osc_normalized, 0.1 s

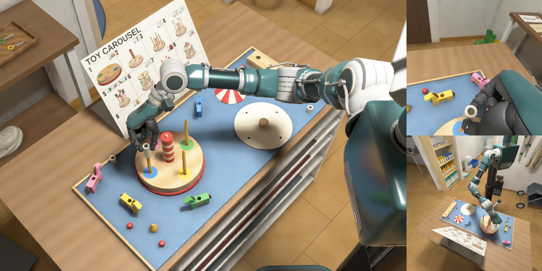R 534 -288 187, -10 38 -92, 99 10 -7, 6, tips 15 31 124, 15 60 126, 6 44 69, -10 42 61, -22 40 55. Base. Camera 392 365 1193, -1 -56 -83, -100 2 1

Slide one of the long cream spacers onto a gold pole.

[0.000, -0.003, -0.103, 0.000, 0.000, 0.000, 1.00, 0.000, 0.000, 0.000, 0.000, 0.000, 0.000, 0.000, 0.000, 0.000, 0.000, 0.000, 0.000, 0.000, 0.000, 0.000, 0.000, 0.000, 0.000]
